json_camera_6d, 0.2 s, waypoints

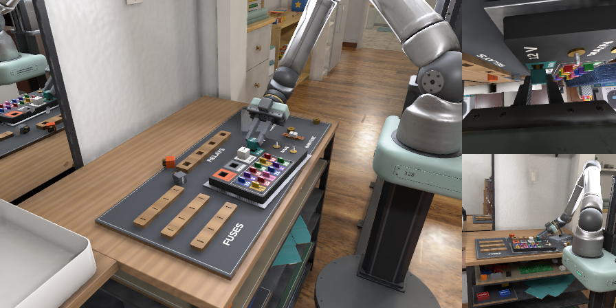R 66 -42 988, -44 84 -32, 84 27 -47, 24. Base. Camera 521, 0 -87 -49
{"arm": {"position": [0.066, -0.042, 0.988], "rotation": [0.309, 0.478, 0.822, 0.841, 0.266, -0.471], "gripper": 0.024}, "base": [0.000, 0.000, 0.000]}

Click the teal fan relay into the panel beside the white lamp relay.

{"arm": {"position": [0.066, -0.035, 0.992], "rotation": [0.311, 0.476, 0.823, 0.841, 0.266, -0.472], "gripper": 0.000}, "base": [0.000, 0.000, 0.000]}
